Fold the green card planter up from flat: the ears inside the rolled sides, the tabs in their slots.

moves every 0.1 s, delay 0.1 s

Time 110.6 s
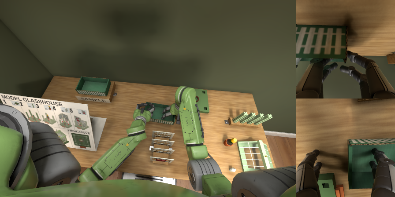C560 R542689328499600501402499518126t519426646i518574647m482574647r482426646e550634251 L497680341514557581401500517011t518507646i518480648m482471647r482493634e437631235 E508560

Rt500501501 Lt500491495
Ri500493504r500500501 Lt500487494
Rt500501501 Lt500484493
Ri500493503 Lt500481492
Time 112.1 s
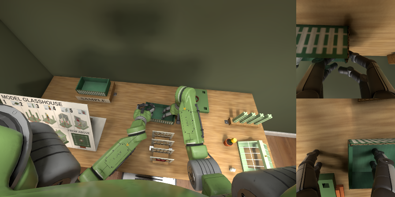C560 R542689328500600501402499518126t519427647i518574647m482574647r482426647e550634252 L497680341514557581401500517008t518509646i518485646m482471647r482490630e437631235 E508560

Rt499500500 Lt500484493
Lt500485493i500514495
hold
hold
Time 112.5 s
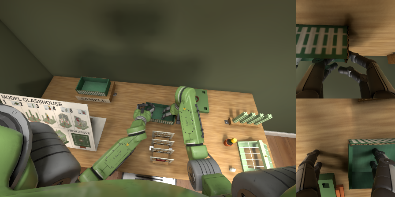C560 R542689328500600501402500518126t518427647i518574646m482574647r482426647e550634251 L497680341514557581401500517007t519507645i518485646m482471647r482490630e437631235 E508560

hold
Lt500495499r500502503
Ri500493503 Lt499492499i500515494
Lt499489497
Lt499485495
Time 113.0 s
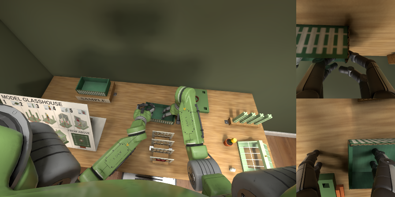C560 R542689328500600501402500518126t518427647i518574646m482574647r482426647e550635251 L497680341514557581401500517007t518508647i518486646m482471647r482491632e437631235 E508560

Lt500483492
Lt500481490
Rt501500500r500499500 Lt501481487
hold
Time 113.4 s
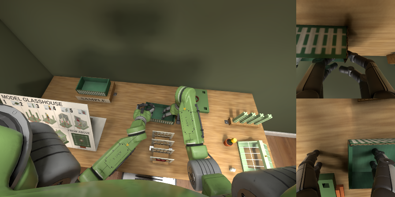C560 R542689328500600501402500518126t518426647i518574646m482574647r482426647e550634251 L497680341514558581401500517005t518506647i518485647m482471647r482491633e437631235 E508560

Ri500493503
hold
Rr500501500
hold
L502500500
Rt499500500 L502503500
L502506500
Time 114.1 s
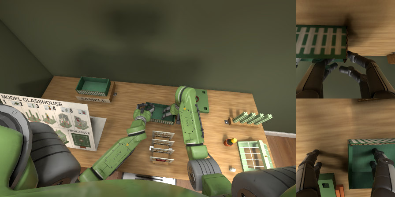C560 R542689328500600501402499518126t519426647i518574647m482574647r482426646e550634251 L497680341514557581401500517005t519506645i518486646m482471647r482491633e437631235 E508560

L502508500
L502510499
L502511499
L503512499t501499501
